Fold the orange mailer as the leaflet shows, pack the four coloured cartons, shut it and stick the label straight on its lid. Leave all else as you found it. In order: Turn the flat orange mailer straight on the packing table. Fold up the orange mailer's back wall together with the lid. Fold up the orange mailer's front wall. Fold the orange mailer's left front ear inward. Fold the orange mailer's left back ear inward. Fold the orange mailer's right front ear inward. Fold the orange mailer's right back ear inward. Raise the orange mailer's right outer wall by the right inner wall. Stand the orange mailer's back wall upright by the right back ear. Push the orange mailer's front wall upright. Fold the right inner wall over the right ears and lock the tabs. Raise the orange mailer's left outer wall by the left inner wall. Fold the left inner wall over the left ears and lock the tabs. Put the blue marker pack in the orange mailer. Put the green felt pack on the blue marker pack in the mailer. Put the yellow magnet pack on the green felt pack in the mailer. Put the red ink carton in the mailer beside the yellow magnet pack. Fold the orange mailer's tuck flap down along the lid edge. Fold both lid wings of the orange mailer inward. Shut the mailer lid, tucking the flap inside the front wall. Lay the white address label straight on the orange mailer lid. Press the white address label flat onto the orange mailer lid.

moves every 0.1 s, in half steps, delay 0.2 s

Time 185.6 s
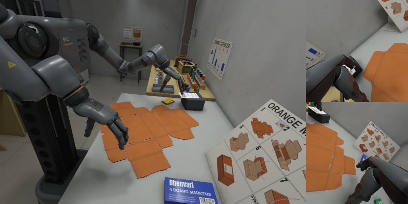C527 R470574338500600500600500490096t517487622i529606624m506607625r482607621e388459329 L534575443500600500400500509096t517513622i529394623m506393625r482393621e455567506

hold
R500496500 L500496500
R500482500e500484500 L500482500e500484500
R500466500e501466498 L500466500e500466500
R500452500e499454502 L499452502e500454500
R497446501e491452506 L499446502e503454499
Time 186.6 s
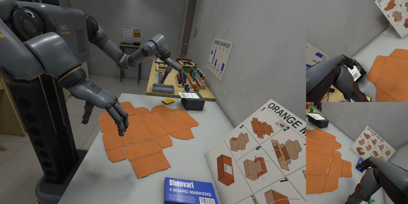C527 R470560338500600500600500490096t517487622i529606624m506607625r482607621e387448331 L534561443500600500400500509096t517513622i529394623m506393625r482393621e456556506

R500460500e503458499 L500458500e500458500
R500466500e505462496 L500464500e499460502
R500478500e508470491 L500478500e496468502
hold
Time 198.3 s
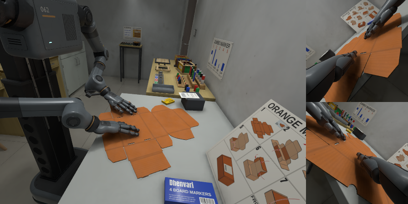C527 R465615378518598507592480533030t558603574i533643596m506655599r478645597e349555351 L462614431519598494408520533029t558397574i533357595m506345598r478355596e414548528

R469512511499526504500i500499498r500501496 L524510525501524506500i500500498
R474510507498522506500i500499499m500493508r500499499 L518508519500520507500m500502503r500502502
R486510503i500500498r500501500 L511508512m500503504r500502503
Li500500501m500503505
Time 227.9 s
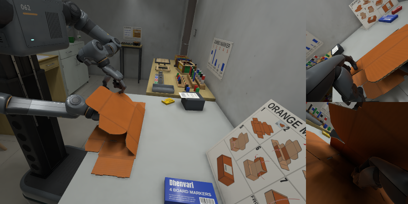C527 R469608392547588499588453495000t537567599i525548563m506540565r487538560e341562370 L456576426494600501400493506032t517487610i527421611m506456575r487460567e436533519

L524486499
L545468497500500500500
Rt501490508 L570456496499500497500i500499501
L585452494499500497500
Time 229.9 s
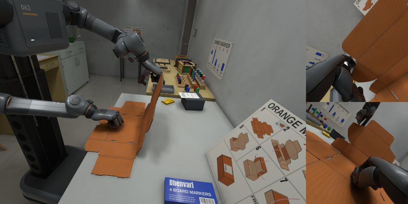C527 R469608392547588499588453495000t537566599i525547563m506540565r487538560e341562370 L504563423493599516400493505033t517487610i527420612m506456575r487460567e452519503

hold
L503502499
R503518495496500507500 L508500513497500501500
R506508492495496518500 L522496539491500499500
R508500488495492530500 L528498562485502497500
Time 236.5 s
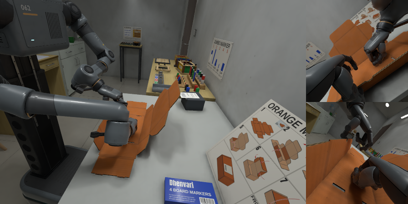C527 R481608380506594534514466593000t537566601i525545564m506540564r487538560e397538336 L466590402521598498403521507034t517489611i527420612m506456575r487460567e429549496

L564516494
Rt498494505 L553520497
L535516497
Rt498494505 L518512498t499498500
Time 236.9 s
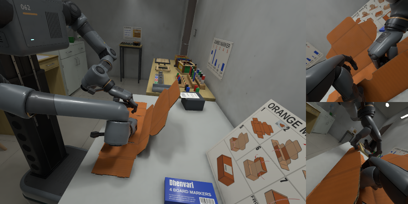C527 R481608380506594534514466593000t537565601i525545564m506540564r487538560e397538336 L478591402520598499402520506033t518487610i527420612m506456575r487460567e433546495

L510506499
Rt498493506 L499502502
Ri500500501 L484494502t500499500
L465488503
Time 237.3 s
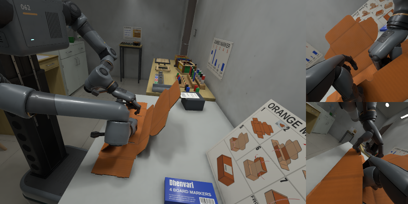C527 R481608380506594534514466593000t537565601i525545564m506540564r487538560e397538336 L480592401520598498402520506032t518487610i527420612m506456575r487460567e433546494

L445490504t499500501e489510509
Rt498492506 L433500504e484512509
L430512504
L446516502
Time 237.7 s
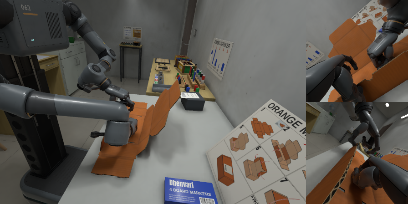C527 R481608380506594533514466593000t537565601i525545564m506540564r487538560e397538336 L471589402521598498402521506032t517487610i527420612m506456575r487460567e432547495

L476512501t500501500
Rt498492507
hold
hold
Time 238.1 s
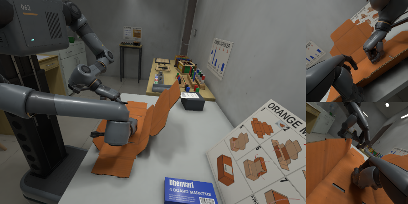C527 R481608380506594533514466593000t537565601i525545564m506540564r487538560e397538336 L461591403521598499402521506032t517487610i527420612m506456575r487460567e428550496

hold
Rt498492506
L505502496
hold
Rt498492505
hold
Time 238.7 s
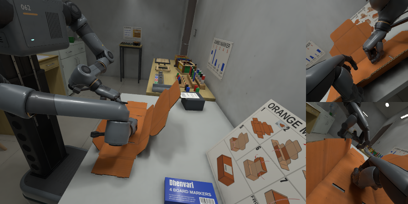C527 R481608380506594533514466593000t537565601i525545564m506540564r487538560e397538336 L461591403521598499402521506033t517487610i527420612m506456575r487460567e428550496

hold
Rt498493506 L512512544496504502500
L522524586493506507500e491478604
Rt498493506 L529534605489504512500e488466619
L530540599487504516500e483460609
L533544584487504520500e481458593
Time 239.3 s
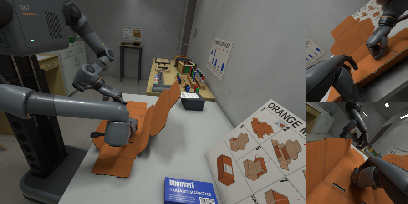C527 R481608380506594534514466593000t537565600i525545564m506540564r487538560e397538336 L463593411519598496402519507033t517487610i527420612m506456575r487460567e427548506

L537540568485502523500e486458572
L547520538487502520500
L558502507491502513500
Rt498494505 L563490477497500508500t501500500
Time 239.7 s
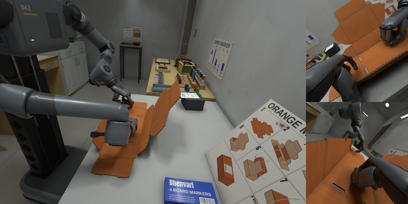C527 R481608380506594534514466593000t537565601i525545564m506540564r487538560e397538336 L470602431503599484400504509033t517487610i527420612m506456575r487460567e423538528

L559488458
L545496443e536508445
L530506433503500499500e532514437
Rt498494504 L509516432e520520437
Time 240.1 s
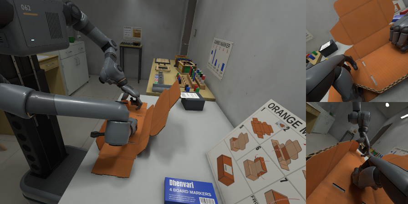C527 R481608380506594533514466593000t537565601i525545564m506540564r487538560e397538336 L480600427498598481400500509033t517488610i527420612m506456575r487460567e428537523

L493518435
Rt498495504 L478516447501500496500
L473510461500498493500
L479506477
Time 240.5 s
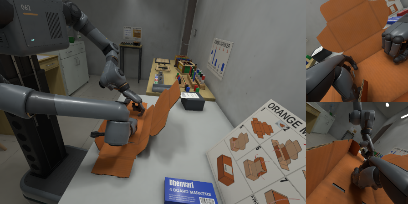C527 R481608380506594533514466593000t537565600i525545564m506540564r487538560e397538336 L483602413498598482400500509033t517488610i527420612m506456575r487460567e433541510

L492504490
Rt498495504i500500501 L499504497500500500500
L504504505500502500500
L524498533499506504500
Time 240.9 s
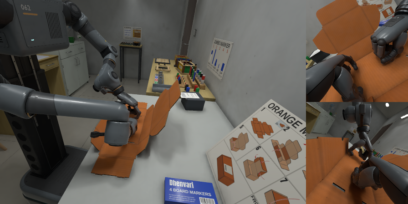C527 R481608380506594533514466593000t537565600i525545564m506540564r487538560e397538336 L479603408501598482400503509032t517487610i527420612m506456575r487460567e432544506

Rt498496504 L542490564498512506500e510460564
L540490589497518505500e504448584
L528496603498520503500e491444593
L521502605499522502500e483442587
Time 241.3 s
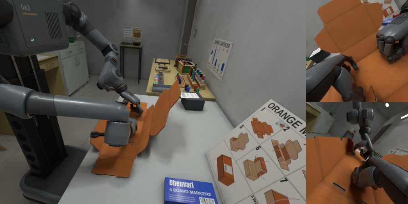C527 R481608380506594534514466593000t537566599i525546564m506540564r487538560e397538336 L482602414498598482401501513032t518487610i527420612m506456575r487460567e433540513

L525502600500524500500
L542504585502528501500
Ri500500501 L561506564501528503500
L577508525499518502500
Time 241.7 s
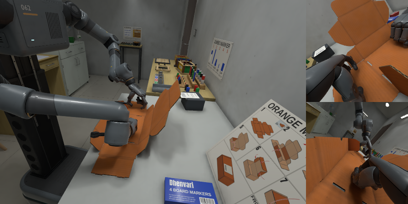C527 R481608380506594533514466593000t537566599i525546564m506540564r487538560e397538336 L487601436495598482404501530032t518487610i527420612m506456575r487460567e430527531

L578510484500508500500
L541506446
L498498427500498500500e519522460
Rt498496504 L459488446499492497500e495522489
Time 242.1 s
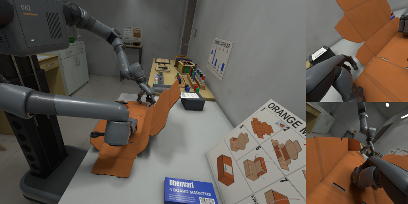C527 R481608380506594533514466593000t537566599i525546564m506540565r487538560e397538336 L501603443492598482410500543033t518487610i527420612m506456575r487460567e436521530

L441480473499488494500
L438484478497480491500i500500499
L447492467496474485500
L461502462494472479500
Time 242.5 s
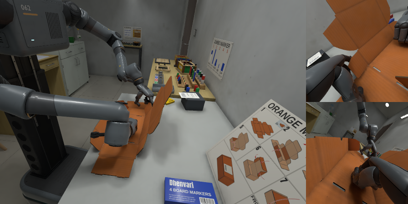C527 R481608380506594533514466593000t537566599i525546564m506540564r487538560e397538336 L495600432494598482408502539033t518487610i527420612m506456575r487460567e436525527

L468510462494474477500
L473516465494478479500
L479516470497482491500i500501500
L486512474501490510500e503516473
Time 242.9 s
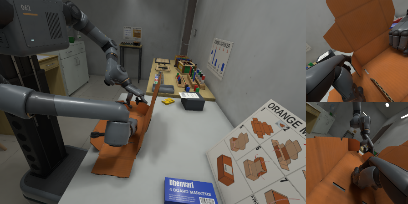C527 R481608380506594534514466593000t537566599i525546564m506540564r487538560e397538336 L486599426512597478403516520033t518487610i527420611m506456575r487460567e426538524

Rt499496504 L491510477504496527500e524496478
L494508479506500535500
Ri500500501 L496508481506502535500
L497506479506502535500t499500500i500500501
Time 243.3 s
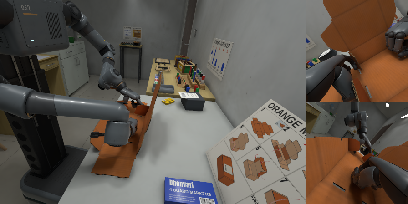C527 R481608380506594533514466593000t537566599i525546564m506540564r487538560e397538336 L482602420509597479401512511033t518487610i527420611m506456575r487460567e426543518

L501504477507502533500
L513502470507502522500
L522502464507502512500
L522502471t501501500
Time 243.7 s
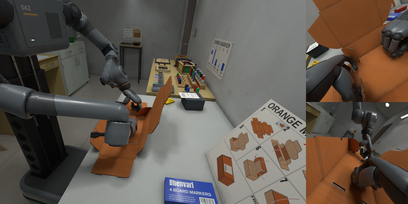C527 R481608380506594533514466593000t537566599i525546564m506540565r487538560e397538336 L480603415482597483402484512032t517487610i527421612m506456575r487460567e434540511

Rt498496504 L515502481503500502500
L509502494i500499500
L504502498501500498500
L501500496500498493500
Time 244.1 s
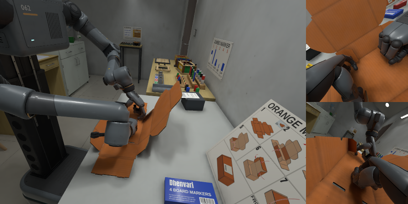C527 R481608380506594534514466593000t537566599i525546564m506540564r487538560e397538336 L483603411479597486403480512033t517488610i527421612m506456575r487460567e436540505

Rt498495505 L497498491500498486500e497502498
L491494482501496477500e493508493
L489492476500496471500i500499499e488514489
L491496482499498480500e491514492
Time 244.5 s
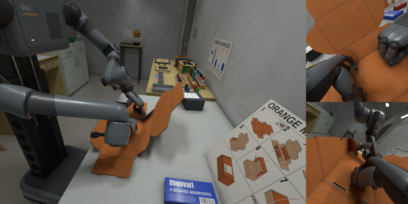C527 R481608380506594533514466593000t537566599i525546564m506540564r487538560e397538336 L483602410484598486402486511033t517488610i527420612m506456575r487460567e436541505

L498500492t500499500
Li500499500
hold
hold
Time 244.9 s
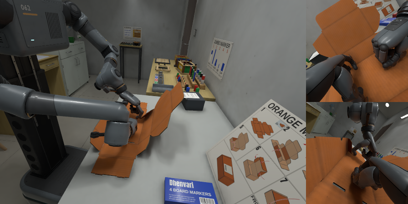C527 R481608380506594534514466593000t537566600i525546564m506540565r487538560e397538336 L481601406499599486400500509033t517488610i527420611m506456575r487460567e434543503

R499486490492512502500 L499504494506512499500
R499454480487524506500 L492506490511526498500t501500500
R497436476488530504500t501497501i500500501 L489504491514532497500
R487442477492532502500t502499498 L490504493512532496500
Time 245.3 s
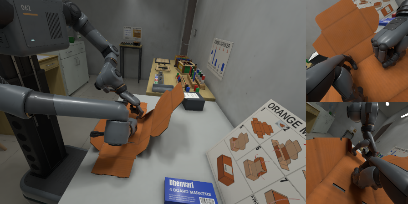C527 R481607379506595531517468593000t536563602i525546564m506540565r487538560e395538334 L481601406498599487401500513033t517487610i527419611m506456575r487460567e435542503

R483450479494534501500t502500498i500499501 L495504497508534496500i500501501
R486456478496534502500t501501498i500498499e451468458 L497506501505534496500t500501500
R487460480496532502500t500502499i500498499 L500506500505534496500i500501500
R487460480496532502500i500498499 L500506500508534496500e519474508
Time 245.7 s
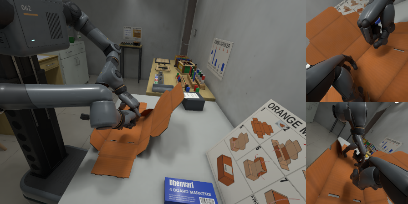C527 R479595374510597522540476588000t537561602i525546565m506540564r487538560e383533323 L480602405499600497407500536033t518487610i527419611m506456575r487460567e438539504

R486458481497532501500t500501501i500499500 L501504503508532496500t499500500r500500499
R486460481497532501500t500501500 L499504502507532497500
R492476490499520502500i500499500 L498504499505534496500
R499492497t500502499 L498504499506534494500
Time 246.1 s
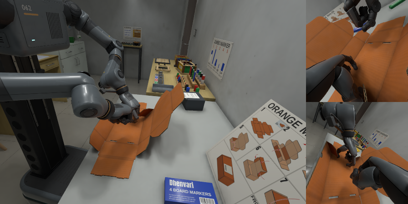C527 R477586369513598516560479577000t537562602i525544565m506540564r487538560e374525315 L480603405502600502419501558033t518488610i527420612m506456575r487460567e441534506

Ri500498500 L500506500508534496500
Rt499502499 L502506501507532497500
Rt499502499 L500502500504520498500
Lr500500501
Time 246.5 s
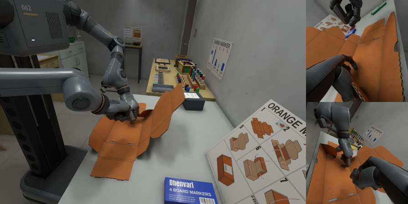C527 R476582367514598515567480571000t538562603i525543565m506540564r487538560e371524314 L480604405507600506439499579033t517487610i527420611m506456575r487460566e445528507

hold
hold
L500504500t501500500r500499500
L500508500i500499501
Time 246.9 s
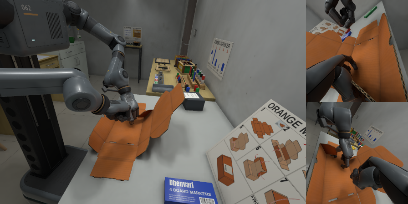C527 R476582367514598515567480571000t537562603i525542565m506540564r487538560e371524314 L480604405508599507443499582033t517487610i527420611m506456575r487460567e445528507

L500512500
L499516502
L499518502
hold
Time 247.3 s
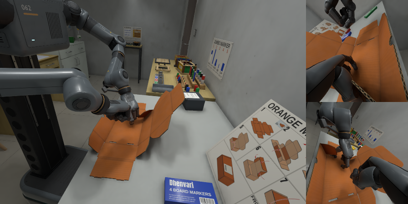C527 R476582367514598515567480571000t537562603i525542565m506540564r487538560e371524314 L480604405509599506443500582032t518487610i527421611m506456575r487459567e445528507

Li500497502
Lr500501501
Li500497503
Lt499500500i500496503
R501502498t499497504i499495511m500500501
Rt497480516i499501539m500501503r500500501 Lr500500499
Rt490453522i501530558m500502507r500501503 Lt500500501i501495504
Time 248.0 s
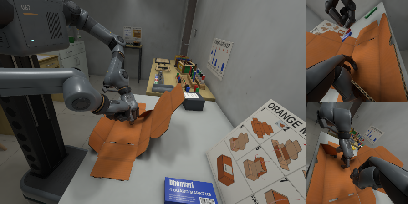C527 R475582368514598515567480571000t537562603i525542565m506540564r487538560e371524314 L480604405509599506443500582032t517487610i527422611m506456575r487460568e445528507

Rt487441515i504560550m500501506r500502506
Rt483450503i505562524m500503507r500502506 Li500494504
Rt488468497i504538501 Lr500499500
Rt492484496i501515497 Lt500501500i501493503
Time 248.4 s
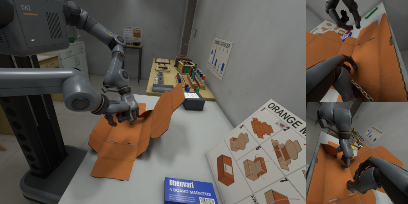C527 R475582367514598515567480571034t527510626i527580627m506541571r487539564e371524314 L480604405509599505443501582032t517487610i527422611m506456575r487460567e445529507

Li501492503
Rt499500500i500499500 L498520503
R496502499500510500500t499511501i499490501 L498522503
R481500499501526503500i499489501 Li501491503
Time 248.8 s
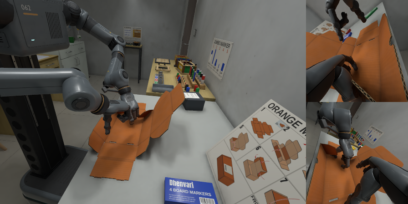C527 R475582367514598515567480571070t517488622i529605624m506544574r487540567e371524314 L480604405509599505443501582032t517487610i527422611m506456575r487459566e445529507

R470500502501534503500t500510501i499487498
R470500502502538501500t500509497i499488492
R472500503502538501500t500511491i499488487 Li501490503
R473500501502538501500t500511488i500496493
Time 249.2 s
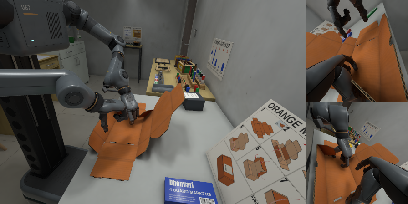C527 R471582368515598512577481561053t517499623i528592625m506544575r487540567e365524313 L480604405509599505443501582032t517487610i527421611m506456575r487459567e445529507

R474500500502538501500t500504493i500497494 Lr500501501
R473500501503538502500t500503495i500500499 Li501490503
R473500501502538501500t500504501i499494497m500500499r500500499 L499522502i501489503
R474500500501538503500t500501497i500500499m500500501r500501500
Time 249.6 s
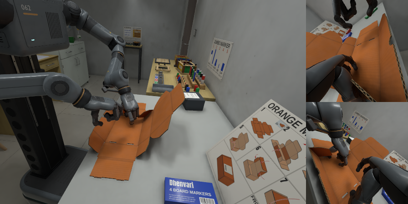C527 R465582368517598509591481537035t517511613i527582614m506544575r487540567e353533319 L480604405509599505443501582032t517487610i527421611m506456575r487460567e445529507

R472500498501538503500t501503500i500496499m500500499 Lr500500499
R472502498501538503500t501507499i500494499m500500497r500500497 Lt501501500
R477514499502532501500t500499499i500501500m500500501r500499500 Li501489503
R483534503502524501500m500500502 Li501488504r500499500
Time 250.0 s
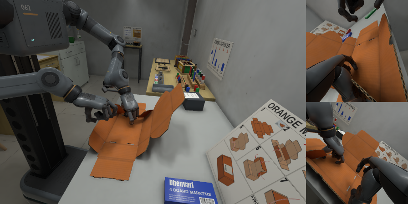C527 R458581369518598506598482509031t517514612i527579612m506544575r487541566e342543329 L480604405509599505443501582032t517487610i527421611m506456575r487460567e445529507

R491536503499516502500m500500502r500500502 Lt500501501
R499520502499506502500i500502500
Ri500501500
hold
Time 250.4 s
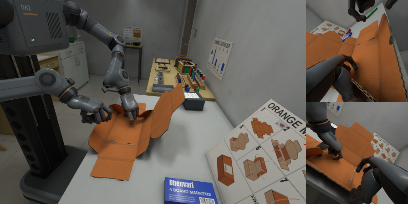C527 R453586369518598503598482490031t517513611i527579612m506544575r487540566e336549339 L480604405509599505443501582033t518488610i527421611m506456575r487460567e445529507

Li501488503
hold
Li501487503
R506504494
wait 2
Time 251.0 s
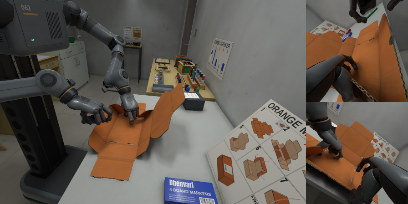C527 R453586369518598503598483490032t517513611i527580612m506544575r487540567e336550340 L480604405509599505443501582032t518487610i527421611m506456575r487459567e445529507

R504504498
Lr500501500
R504504498 Li501487503
R503522492
R502544487500498500500 Lt499501500i501486503
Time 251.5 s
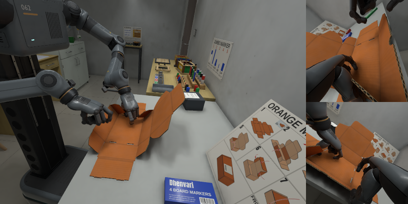C527 R453587369518598503598483490032t517513611i527580612m506544575r487540567e337550339 L480604405509599505443501582032t518487610i527420611m506456575r487460567e445529507

R510548485
R523536487502498501500 Lt499502500
R540522486502498501500e537504488 Lr500499500
R552516484502498501500
